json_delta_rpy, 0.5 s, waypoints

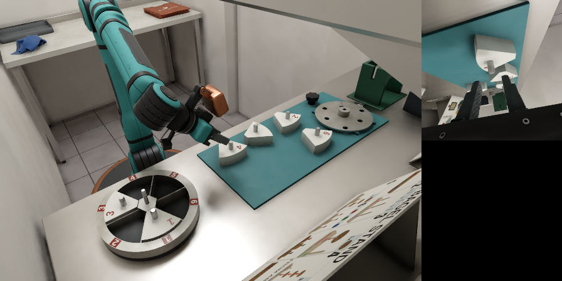R 487 74 104, 9 71 -70, -99 13 0, 34. Camera 982 -316 583, -64 46 -61, 63 77 -7

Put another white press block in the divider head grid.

{"arm": {"position": {"x": 2.9, "y": 32.1, "z": -42.9}, "rotation": {"roll": 0.5, "pitch": 0.0, "yaw": 1.3}}}
